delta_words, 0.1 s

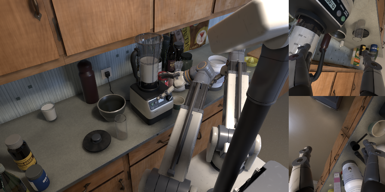R 436 712 953, -3 100 3, -88 -4 47, 126, tips 0 -75 146, 12 74 147, -12 74 147. L 73 639 878, -77 56 29, -17 25 -95, 126, tips 0 75 145, 12 -74 147, -12 -74 147. Camera 944, -1 62 78, 100 2 0

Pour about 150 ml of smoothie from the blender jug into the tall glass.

R right 50 up 1 away 2 tipnear 1 cw 5 tipright 1 L right 17 up 1 away 33 tipnear 2 cw 11 tipleft 9
